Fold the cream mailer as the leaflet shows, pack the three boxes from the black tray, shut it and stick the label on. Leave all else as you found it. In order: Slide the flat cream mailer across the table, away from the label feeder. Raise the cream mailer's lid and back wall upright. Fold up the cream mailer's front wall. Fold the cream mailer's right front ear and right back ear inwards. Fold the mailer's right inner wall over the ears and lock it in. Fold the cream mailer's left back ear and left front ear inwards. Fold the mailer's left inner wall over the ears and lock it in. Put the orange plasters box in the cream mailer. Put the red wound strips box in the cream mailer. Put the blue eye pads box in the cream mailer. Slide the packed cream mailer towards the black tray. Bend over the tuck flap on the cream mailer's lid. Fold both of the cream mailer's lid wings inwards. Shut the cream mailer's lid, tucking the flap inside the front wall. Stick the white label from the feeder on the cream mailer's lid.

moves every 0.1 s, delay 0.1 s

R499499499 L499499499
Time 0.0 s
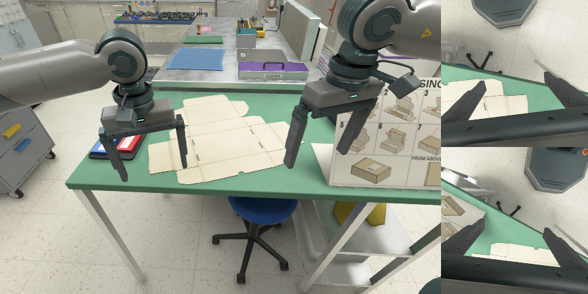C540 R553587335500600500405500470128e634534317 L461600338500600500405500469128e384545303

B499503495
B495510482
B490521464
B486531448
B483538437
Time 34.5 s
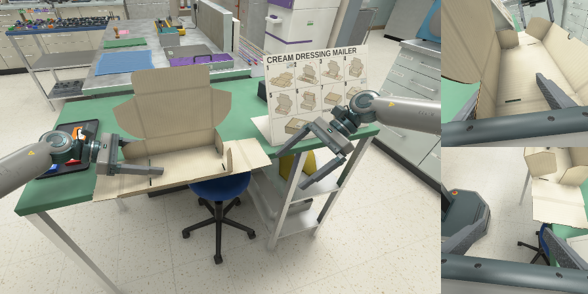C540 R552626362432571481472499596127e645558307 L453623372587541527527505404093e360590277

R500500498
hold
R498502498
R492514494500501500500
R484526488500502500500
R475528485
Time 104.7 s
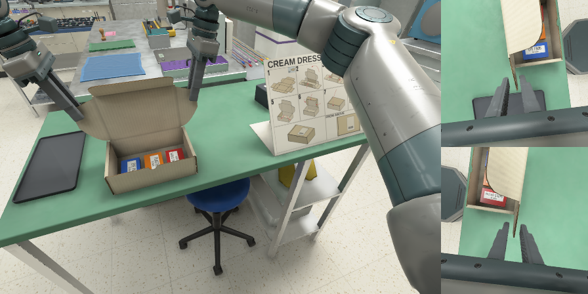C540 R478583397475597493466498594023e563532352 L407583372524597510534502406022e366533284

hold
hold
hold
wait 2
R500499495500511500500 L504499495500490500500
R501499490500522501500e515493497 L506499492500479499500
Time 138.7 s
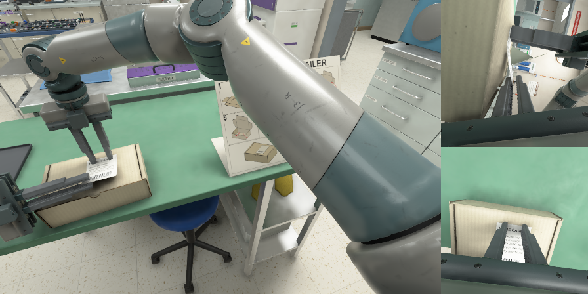C540 R419607356500600500592500540030e501525335 L424601331586504550486406531008e336559228

hold
Re497504500 Le500508498
R501504499 Le500514495
Le500520493
Le500520492
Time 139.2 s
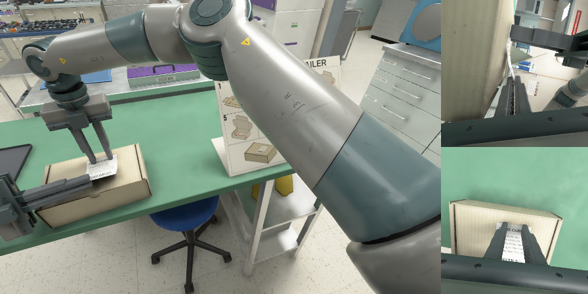C540 R419608356500600500592500540030e501525335 L424601331587504550486406531004e335561228

Le500521491
Le501521493
Le501520493
Le501519493
Le501518493
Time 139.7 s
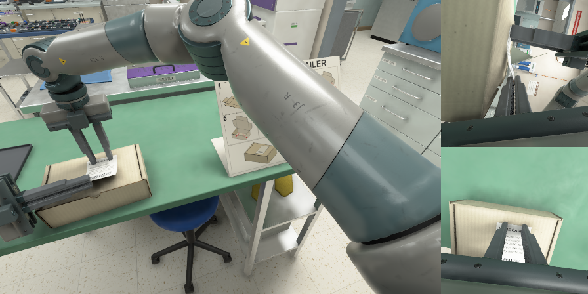C540 R419608356500600500592500540030e501525335 L424601331587504550487406531004e336569224

Le502520494
Le502519494
Le503521495
Le503519495
L502499498500500500505e503519494
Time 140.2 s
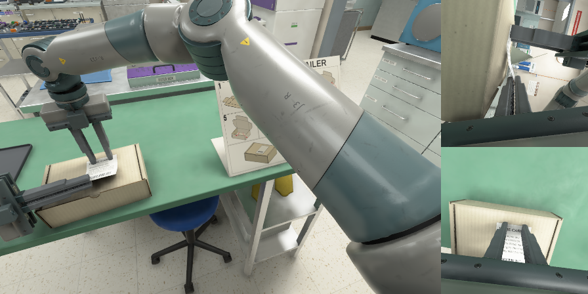C540 R419608356500600500592500540030e501525335 L424601331587504550487406531004e336575221

L505498488502500501500e502513488
L508498478505499503500
L510500474508495506500
L511504475510489510500
L511508481511484513500
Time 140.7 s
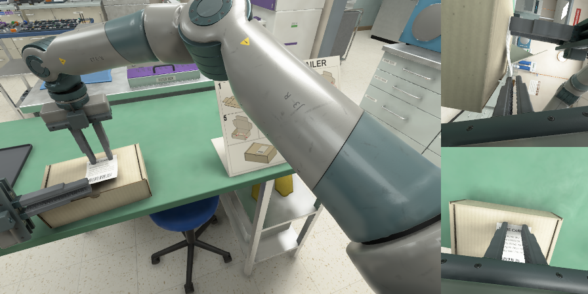C540 R419608356500600500592500540030e501525335 L426601327586504551489404527008e336580216

L510511487512479515500
L508515492510478516500
L506520495508479516500
L502525500502485515500
L499529505497491513500
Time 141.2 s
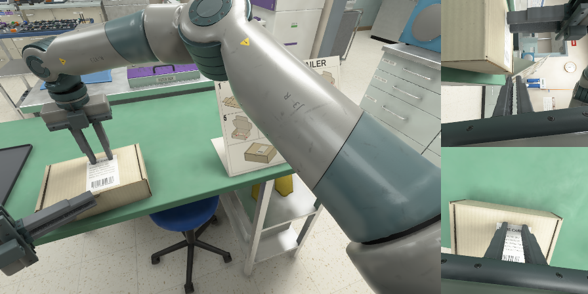C540 R419608356500600500592500540030e501525335 L429605322569510571502401512008e337582204

R504504494 L498524507495495510500
R507504486 L498517505496498506500
R511505478
R513505472
R514506469
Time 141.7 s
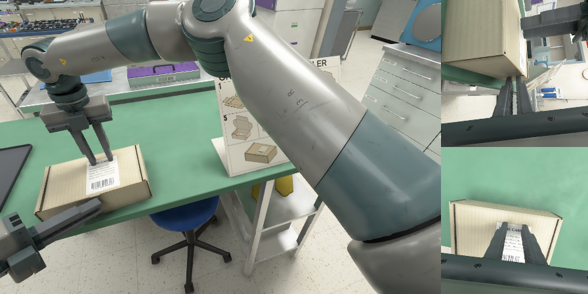C540 R420608354499600501592500539031e503523335 L429613323561520576513402516008e337582206

R514506469
R514506469
R515506468
R515506467
R515506467
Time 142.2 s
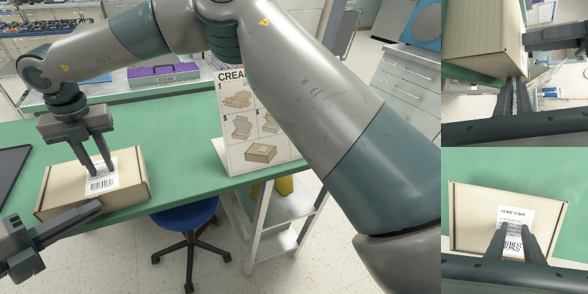C540 R424608344499600502592500539031e507518336 L429614323562521576513402516008e337581206

R513506473
hold
hold
hold
hold
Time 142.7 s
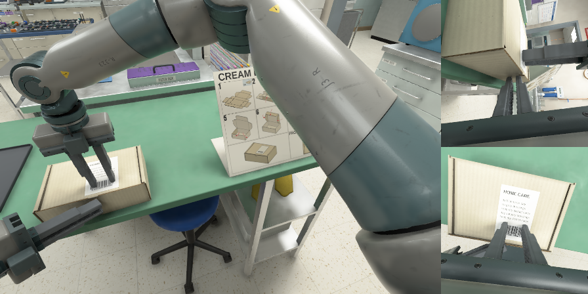C540 R427608337499600502592500540031e509515336 L429614323562521576513402516008e337581206

hold
R507483498499499499500 L490493486501504499500
R514462501500498500505 L479487472502509497510
R531448509503496502500 L466480460504516495500
R549447516505494503516 L459475456506522493515
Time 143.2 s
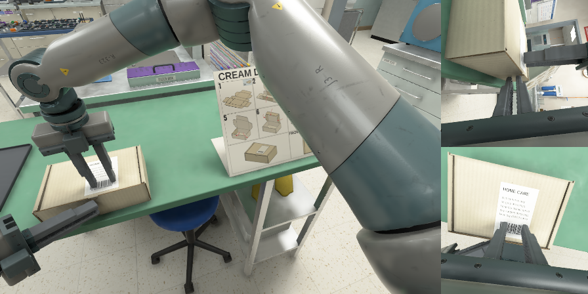C540 R429605336500600501592500540036e511513335 L427613320564520574513402515018e337578202

R564454523507492504500 L454473456507525492500
R570460528508490504528 L450473458507528491527
R572462529509490505500 L448473458506528491500
R570465526508490504500e581478500 L449474458506528491500
R553473518506493503500e560485498 L462481467505521493500
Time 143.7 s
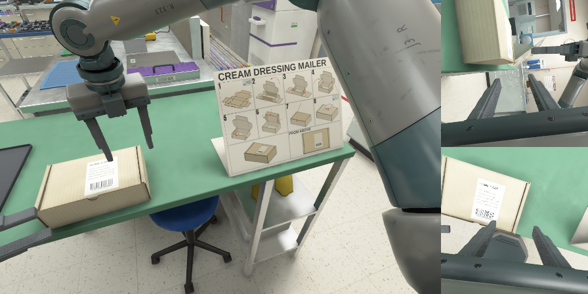C540 R450588344494599510587501549080e537500337 L409603305585507553506400504060e337567192

R532484510 L478488480503513496500
hold
L498498497
hold
hold
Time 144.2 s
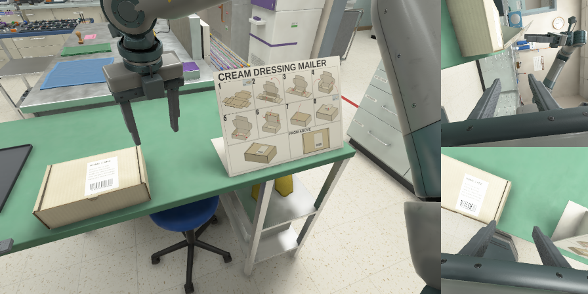C540 R463581349490598514584500555080e553496337 L399599297593500537500400500060e337568193

hold
hold
L502499500
R502500500
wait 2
R502499499
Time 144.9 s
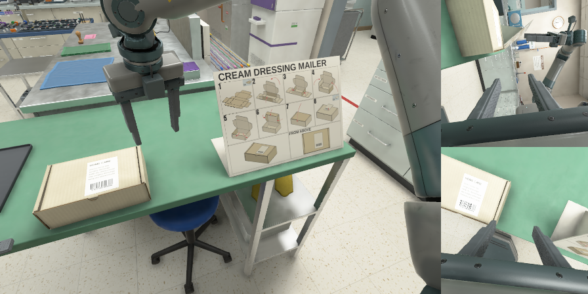C540 R463581349491599514584500555080e553496337 L399599297593500536500400500060e337568193

hold
hold
hold
hold
hold
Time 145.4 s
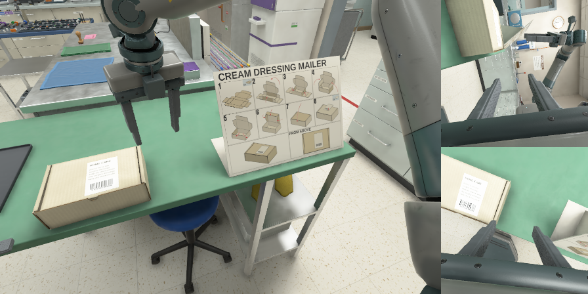C540 R463581349491599514584500555080e553496337 L399599297593500536500400500060e337568193

hold
hold
hold
hold
hold
